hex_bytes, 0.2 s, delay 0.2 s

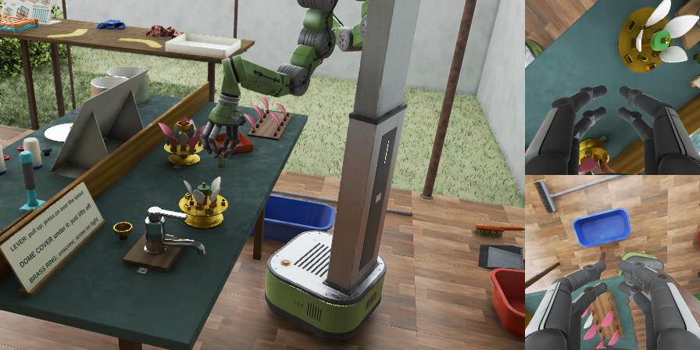R 275 586 2458, 1 100 0, 91 -1 -42, 16, tips 18 -16 146, 18 16 146, -18 17 147, -18 -16 146. L -97 635 1459, -16 98 -13, -78 -21 -59, 17, tips 19 17 146, 18 -16 146, -18 -17 147, -18 17 147. Base. Camera 796, 3 43 90, 100 -6 0

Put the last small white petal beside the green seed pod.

800800800800800800DED8008008008008008008008008008008008005C57367B786E83E8E9DD8800800800800800800800800800800800800800800800
